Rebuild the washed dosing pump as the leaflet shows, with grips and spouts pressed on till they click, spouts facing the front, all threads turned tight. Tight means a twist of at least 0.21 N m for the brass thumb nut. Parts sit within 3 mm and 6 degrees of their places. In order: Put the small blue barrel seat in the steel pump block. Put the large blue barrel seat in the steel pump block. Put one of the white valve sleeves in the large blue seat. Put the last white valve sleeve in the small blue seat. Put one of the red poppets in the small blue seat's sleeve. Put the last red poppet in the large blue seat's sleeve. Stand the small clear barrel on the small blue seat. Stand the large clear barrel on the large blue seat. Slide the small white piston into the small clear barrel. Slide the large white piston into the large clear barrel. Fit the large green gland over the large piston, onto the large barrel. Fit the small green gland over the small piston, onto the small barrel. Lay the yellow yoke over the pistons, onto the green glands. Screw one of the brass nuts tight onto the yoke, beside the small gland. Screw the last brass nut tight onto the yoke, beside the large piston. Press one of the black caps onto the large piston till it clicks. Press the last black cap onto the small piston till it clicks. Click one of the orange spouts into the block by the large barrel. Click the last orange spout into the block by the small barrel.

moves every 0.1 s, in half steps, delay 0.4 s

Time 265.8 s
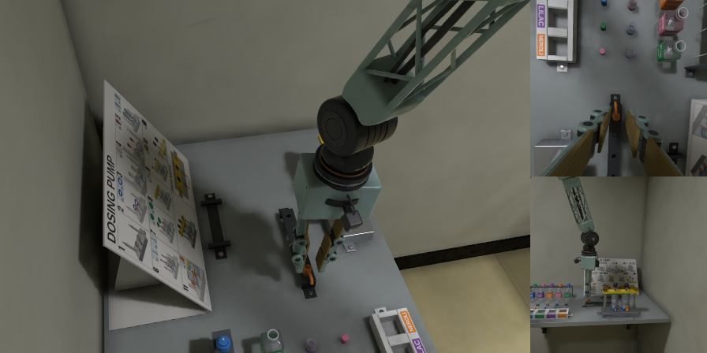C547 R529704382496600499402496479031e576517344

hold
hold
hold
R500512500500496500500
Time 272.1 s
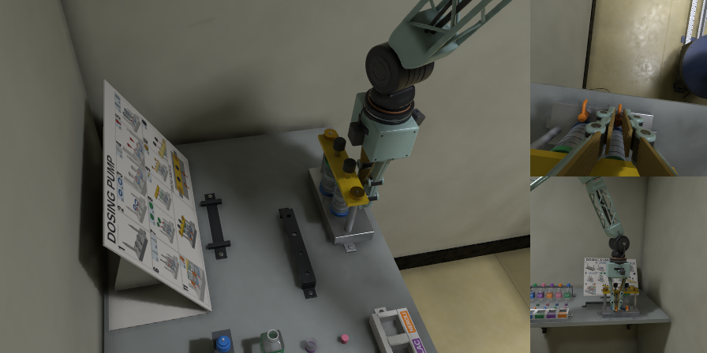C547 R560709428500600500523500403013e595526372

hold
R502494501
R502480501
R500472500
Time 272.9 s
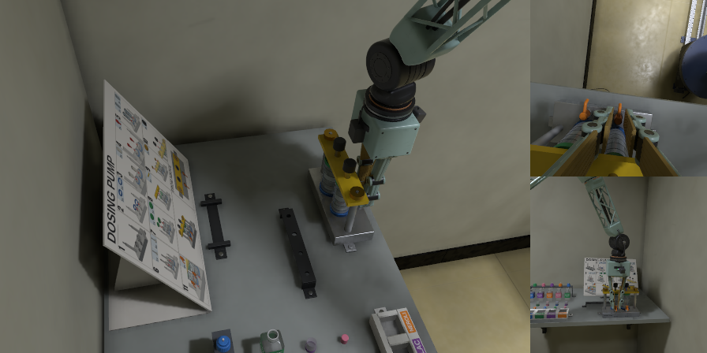C547 R560705428500600500523500403022e596524370

R500500500500500500478
hold
hold
hold
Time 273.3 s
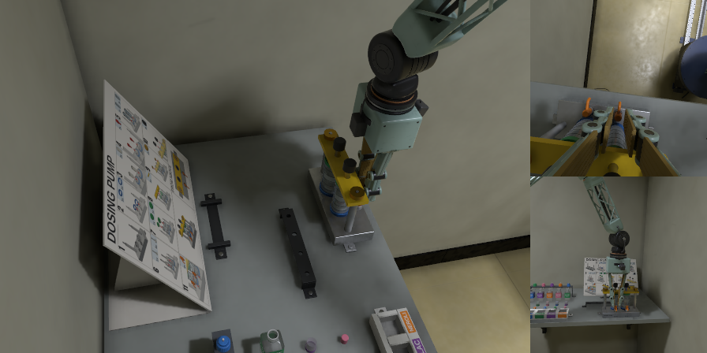C547 R560703428500600500523500403022e597522369

hold
hold
R500502500
R500508500
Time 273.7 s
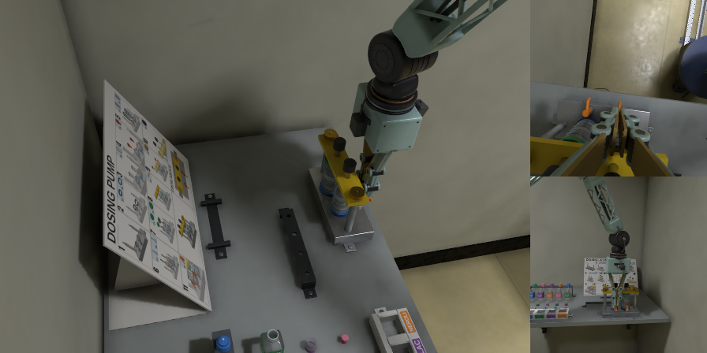C547 R560703428500600500523500403000e597522369

R500516500
R500520500
R500522500
R500526500
R500532500
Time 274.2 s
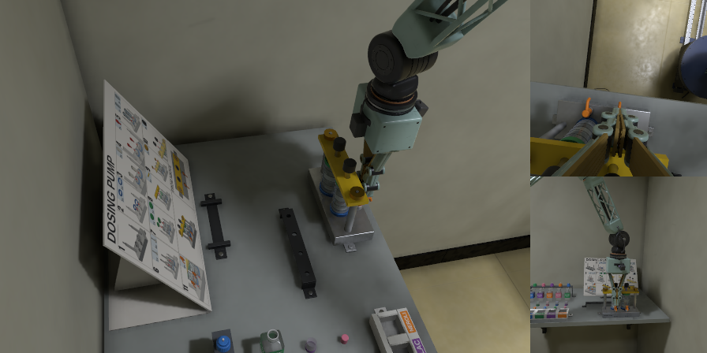C547 R560704428500600500523500403000e596523370

R500534500498500499500
hold
hold
R500522500
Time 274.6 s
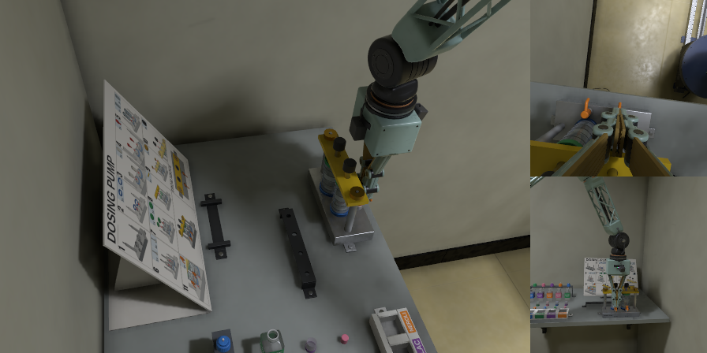C547 R560705428500600501523501403000e596524371

R500512500
R500504500
R500496500500500500516
hold
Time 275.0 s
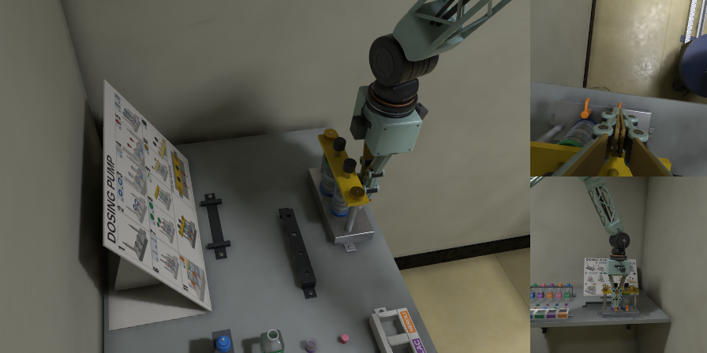C547 R560705428499600500523500403000e596524371

R500496500
hold
hold
hold
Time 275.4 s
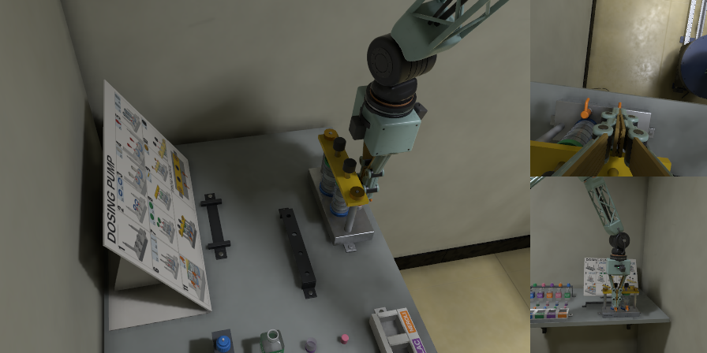C547 R560705428500600500523500403000e596523370

R500502500
R500510500
R500520500
R500522500
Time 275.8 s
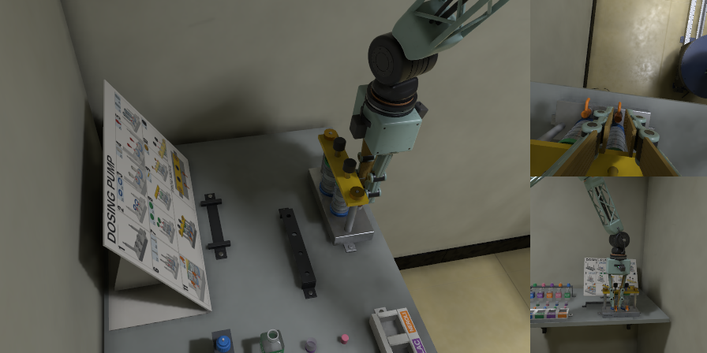C547 R560704428500600500523500403022e596523370

R500516500
R500508500
hold
hold
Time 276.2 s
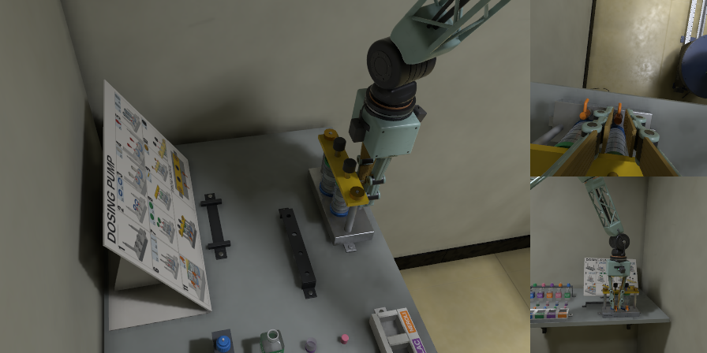C547 R560708428500600500523500403022e595525372

R500500500500500500485
hold
hold
hold
hold
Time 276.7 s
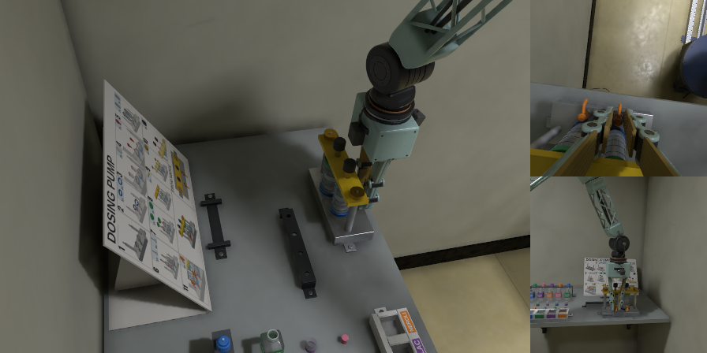C547 R560709428500600500523500403022e595526372

hold
hold
hold
R500498500
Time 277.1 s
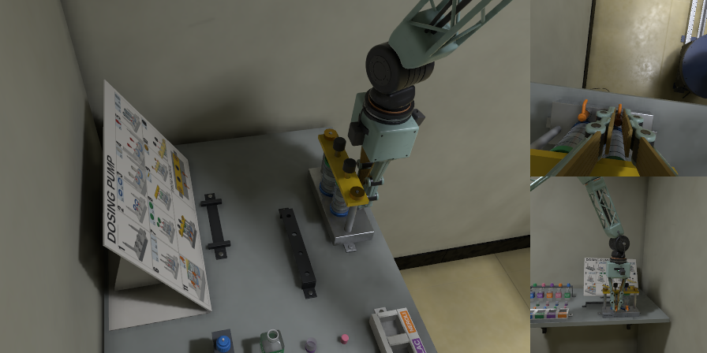C547 R560709428500600500523500403013e595526372

R500496500
hold
hold
R500496500500500500510
R500496500500500500508
hold
hold
R500500500
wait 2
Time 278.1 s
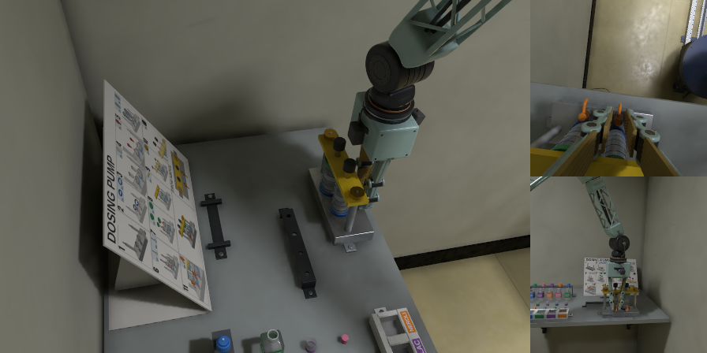C547 R560708428500600500523500403022e595526372

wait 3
R500478500
R503454499
R512432501
R523426506
R532414510
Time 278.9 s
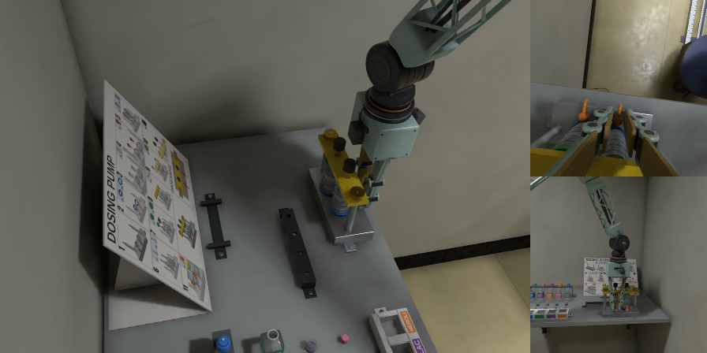C547 R560707428500600500523500403022e596525371

R538404509
R539404507
R539404510498500499540
R536406511498500499540
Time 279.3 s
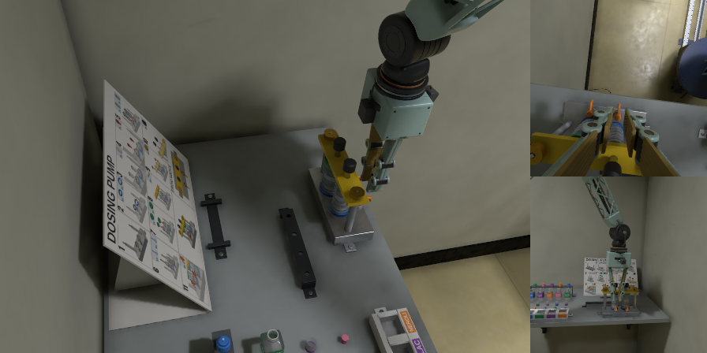C547 R566687429500600500523501403022e604515363

R535412509498500496540
R527432507498500496540
R518454505499500497540
R509478504498500499540
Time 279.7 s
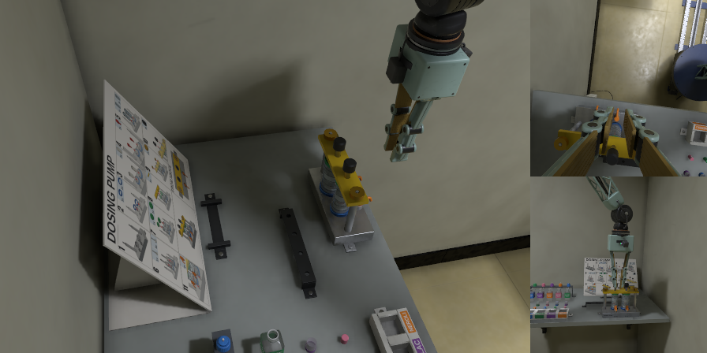C547 R574666431499600500522501403032e615504353

R502494501498500499533
hold
hold
hold
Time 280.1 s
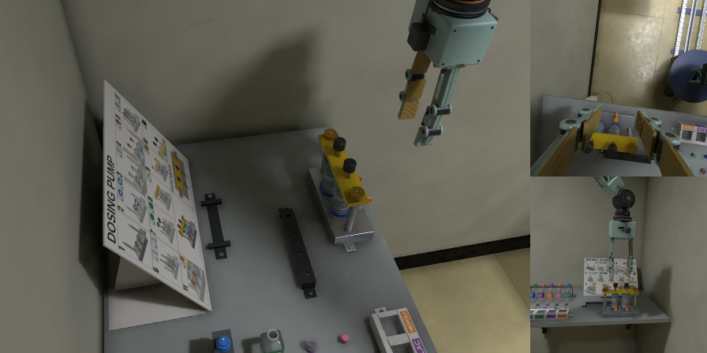C547 R577657432499600500523500403082e620500349

hold
hold
hold
hold
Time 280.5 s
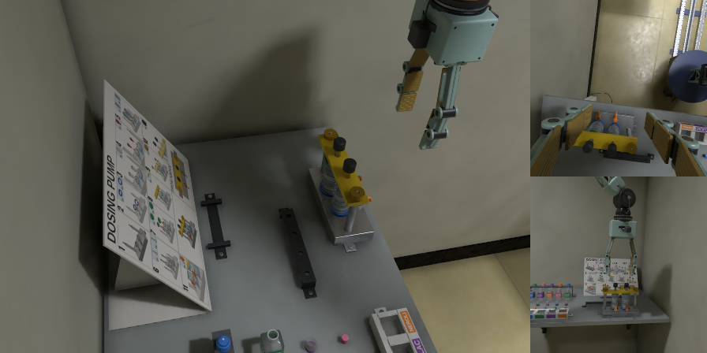C547 R577658432500600500523500403100e619500349

hold
hold
hold
hold
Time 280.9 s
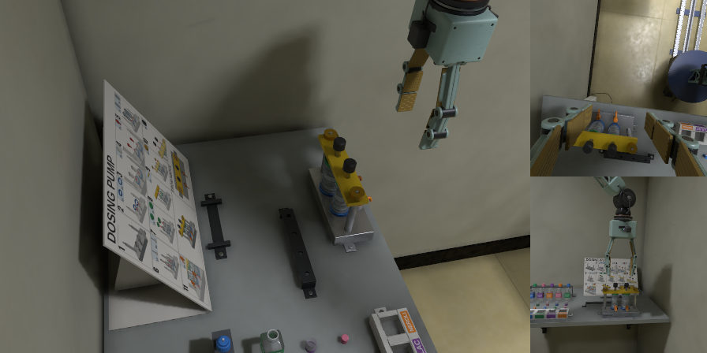C547 R577658432500600500523500403100e619500349

hold
hold
hold
hold
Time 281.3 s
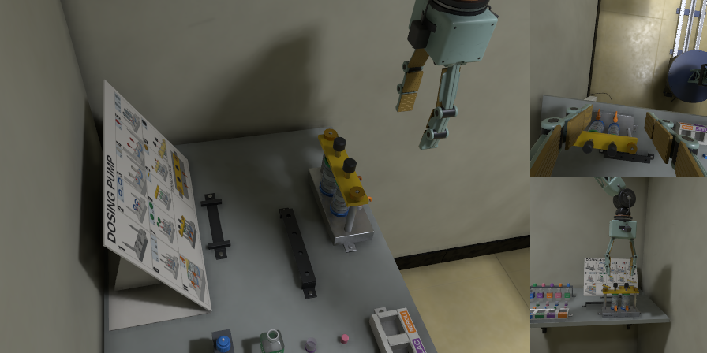C547 R577658432500600500523500403100e619500349

done
